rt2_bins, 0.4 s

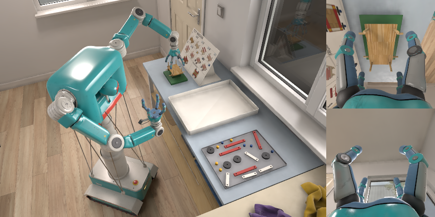R 385 0 304, 0 0 100, 100 0 0, 104, tips 0 -59 123, 59 0 123, 0 59 123, -59 0 123. L 282 645 137, 0 1 -100, -7 -100 -1, 126, tips 0 73 123, 73 0 123, 0 -73 123, -73 0 123. Base. Camera 851 -910 1203, -30 67 -68, 93 35 -6

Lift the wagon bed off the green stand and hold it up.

0 128 128 128 128 128 128 44 128 128 128 128 128 128 128 128 128 128 128 128 127 128 102 128 128 128 0 128 128 128 128 128 128 128 128 128 128 128 128 128 128 128
